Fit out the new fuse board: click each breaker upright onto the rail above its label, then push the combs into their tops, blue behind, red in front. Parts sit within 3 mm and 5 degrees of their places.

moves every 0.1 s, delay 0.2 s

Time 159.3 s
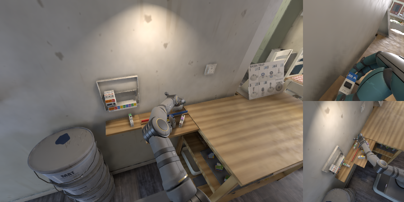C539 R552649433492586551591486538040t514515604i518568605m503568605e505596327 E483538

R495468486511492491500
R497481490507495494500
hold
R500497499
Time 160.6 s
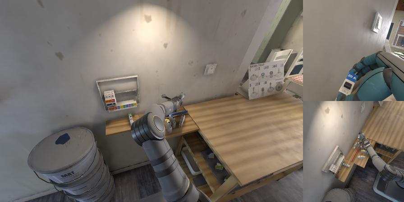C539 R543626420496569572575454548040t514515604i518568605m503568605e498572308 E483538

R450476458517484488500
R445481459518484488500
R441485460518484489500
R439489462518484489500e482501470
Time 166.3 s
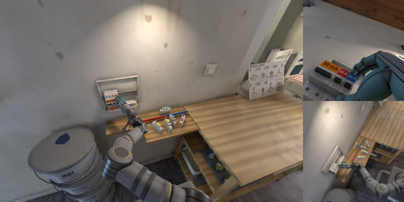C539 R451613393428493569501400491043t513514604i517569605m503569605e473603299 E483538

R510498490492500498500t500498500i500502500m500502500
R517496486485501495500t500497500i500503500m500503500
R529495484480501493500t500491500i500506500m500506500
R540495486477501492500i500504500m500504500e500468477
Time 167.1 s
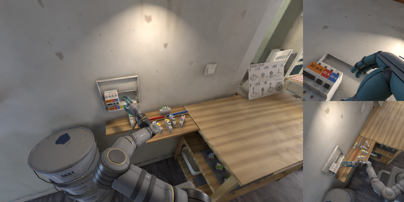C539 R466613387430522568490403522058t513504604i517575605m503575605e473591291 E483538

R567509502475502492500e513491520
R567512504475501492500e515496527
R567516505474501492500e517500533
R565519506474501491500e520504536
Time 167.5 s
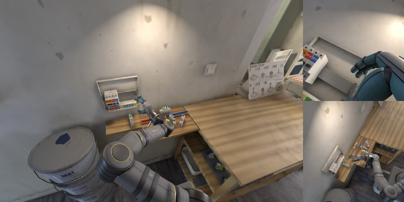C539 R486616387434546560483413547058t513504604i517575605m503575605e476587296 E483538

R564522506474501491500e522507538
R561523506475501491500e524510539
R560525505475501491500e525512538
R557525505475501491500e528513537
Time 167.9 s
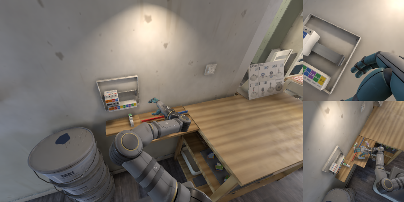C539 R508624389440568543475434571058t513504604i517575605m503575605e483589307 E483538

R554526504474501491500e529514534
R550525504474502490500e528514530
R544524503474502490500e526515526
R537522502475502490500e523514521
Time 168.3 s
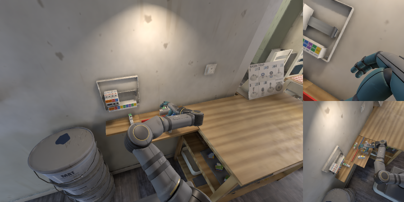C539 R523632389447581525471455584058t513504604i517575605m503575605e492593318 E483538

R527521502475501491500e519514517
R518519501477501491500e513513512
R510513501483501493500
hold
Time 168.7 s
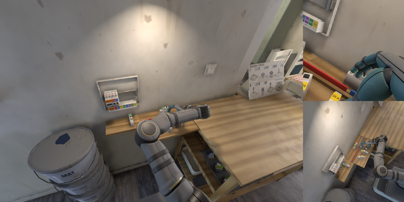C539 R533639389456590503469482593058t513504604i517575605m503575605e498597324 E483538

hold
hold
R500500500
hold
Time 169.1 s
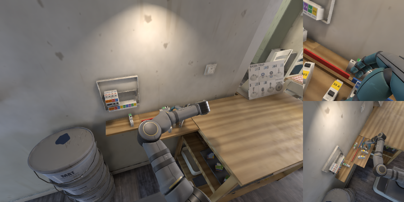C539 R534640389459591496469491595058t513504604i517575605m503575605e499599325 E483538

hold
hold
R499500500
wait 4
R495510499499500500500
R490521499
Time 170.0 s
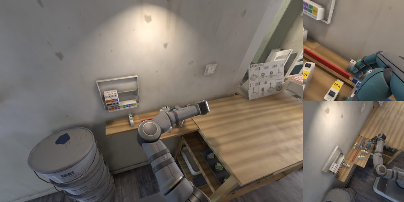C539 R534641389459591496469491595058t513504604i517575605m503575605e498599325 E483538

R486528498
R486529498t500503500i500497500m500497500
R489524498t500505500m500499500
R492518499t500502500m500498500e494509498
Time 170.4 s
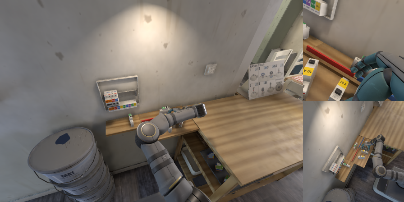C539 R531647388459591495469492595057t513504604i517574605m503574605e496601324 E483538

Re496507499
hold
hold
Rt499503500i501497500m500497500
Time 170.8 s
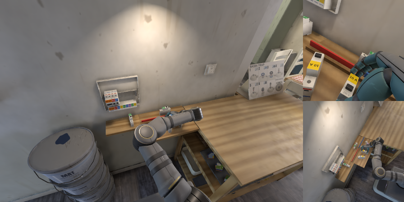C539 R529652388459591495469492595053t513507604i517572605m503573605e494603323 E483538

Rt499505500i501495500m500495500
Ri500495500m500495500
Rt500505500i500495500m500495500
Rt500505500i499500500m500499500
Ri500501500
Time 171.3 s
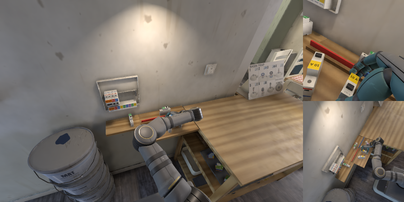C539 R529652388459591495469492595046t513510604i518568605m503568606e494603324 E483538

Rt499500500i500499500m500499500
Rt500504500i500495500m500496500
Rt500509499i500491499m500494499
Rt500513498i500490499
R500499500501500501500t500513498
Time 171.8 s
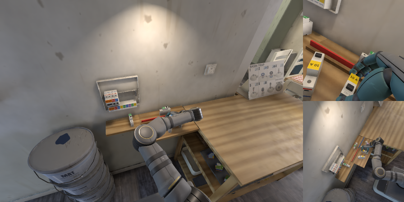C539 R529652388459591495469492595041t513512605i518566605m503566606e494603324 E483538

R499491501507500503500t500514498i500491499m500494499
R497480503514500505500
R492470506520500506500
R489466507522500506500t501510499i500494499m501496499e493485491
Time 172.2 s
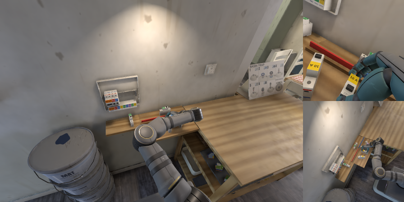C539 R528649389457590502470483594040t513513605i518566605m503566606e494602323 E483538

R490473506517500505500i500493499
Rt501512498m500495499
Rt501514498i499492499
Rt501515498i499491499
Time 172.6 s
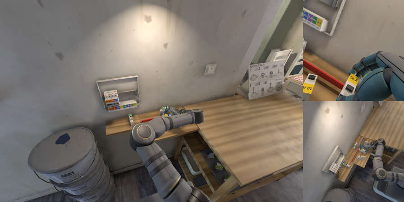C539 R525641391452586517471466589040t513512605i518565605m503565605e492598321 E483538

hold
hold
R496493502504500501500
R491488503508500502500
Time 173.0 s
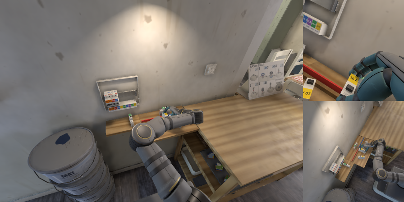C539 R525641391452586518471465589040t513513605i517565605m503565605e492598321 E483538

R487483504512500503500
R484480504514500504500
R477476504518500506500
R468472503521500507500e482489479
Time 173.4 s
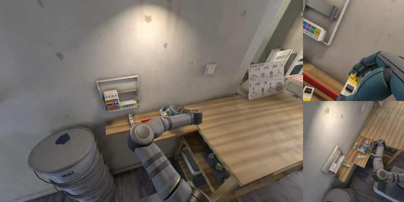C539 R521636393449582528472454584040t513513605i517565605m503565605e490596318 E483538

R459470500524500508500e477489472
R452470496525500508500e474490467
R447473490526500508500e473489461
R444476485526500508500e474490458
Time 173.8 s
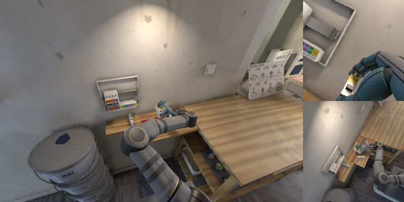C539 R510628393444570544476435572040t513513605i517565605m503565605e484592311 E483538

R441479480526500508500e475492455
R439482477525500509500e477494454
R438485474525500509500e480497455
R439488473525500509500e483500458
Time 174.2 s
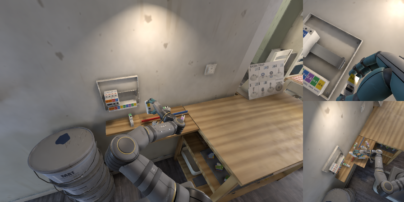C539 R489619388439548563483414549040t513513605i517565605m503565605e476589298 E483538

R442490474526500509500
R447492476526501509500
R453493480526501509500
R460494486525501509500
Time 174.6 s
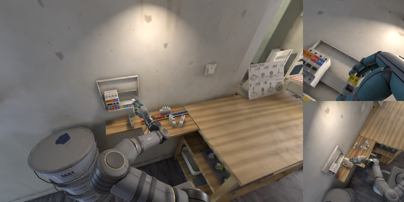C539 R471615380435523573492403524040t513512605i517565605m503565605e472590286 E483538

R469495494525500508500
R477497502524500508500
R487499504518500506500
hold
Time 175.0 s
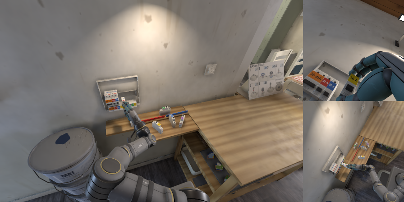C539 R461613378435498576501400497040t513512605i517565605m503565605e470595286 E483538

hold
hold
hold
R501499501
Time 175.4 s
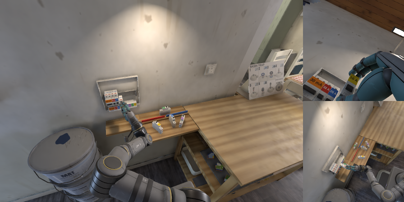C539 R460613379435492576503400491040t513512605i517565605m503565605e470598288 E483538

R500499503
R496498513498501499500e500503503
R492497524497501498500e501504507
R489497533497501498500e502507512
R488498535498501498500
R489499532
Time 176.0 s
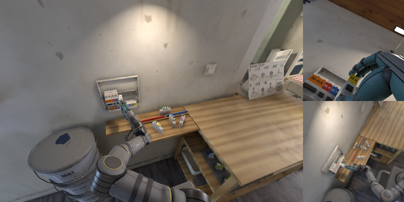C539 R459613383435494576502400493040t513512605i517565605m503565605e470599290 E483538

R490499528
R492500522500500498500
R492500517500500497500
R494499514500500494500
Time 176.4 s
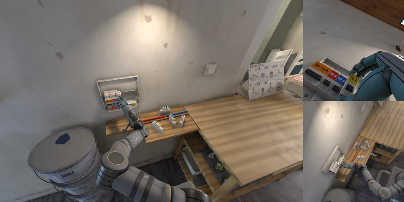C539 R455613392436495577500400494040t513512605i517565605m503565605e471602295 E483538

R494499512500500492500
R493500514500500492500
R492500515500500494500
R492502514502500497500
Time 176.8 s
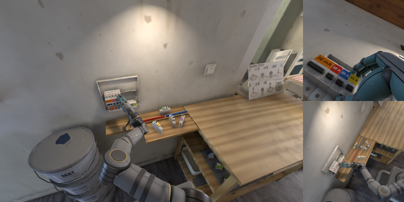C538 R453612396436499577494400494040t515512605i517565605m503564604e471603298 E483538

R493502513504500500500
R495502510503500503500
R497502506500500505500
R499501501497500507500
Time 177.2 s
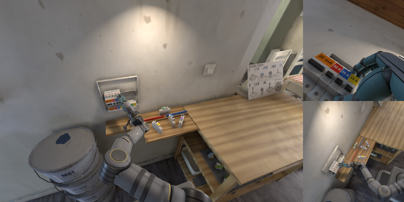C538 R453612397436499577491401491040t517511605i517564605m503564604e471604299 E483538

R501501497496499508500
R502501496497499507500
R502500497
hold
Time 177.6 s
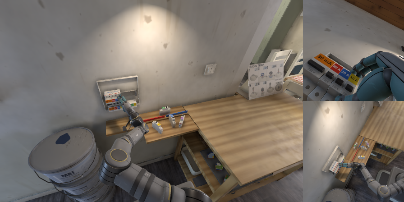C538 R454613395436497577497400494040t514512605i517565605m503565605e472602297 E483538

R502499498500500501500t502515498m500494499
hold
hold
R501499499t502511499i500493499m500496499
R501499500t501504500i500498500m500499500
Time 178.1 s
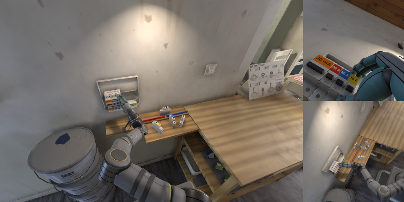C539 R454613395436496577500400495040t513512605i517565605m503565605e472602296 E483538

R502499498t500499500i500501500m500501500
R503499496499500500500t500499500i500502500m500502500
R507499490493499498500t500499500i500502500m500502500
R511498485486499496500t500498500i500502500m500503500e496482478
R518499483481498494500t500495500i500505500m500505500e498475476
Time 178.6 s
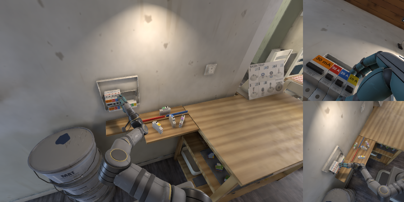C539 R455613394436497577500400496045t513510605i517567606m503567605e472601295 E483538

R522501485478498493500t500490500i500510500m500510500e500473476
R526504488476498493500t500487500i500515500m500514500e503473481
R526508492476499493500t500487499i500514499m500514499
R526512495476499492500
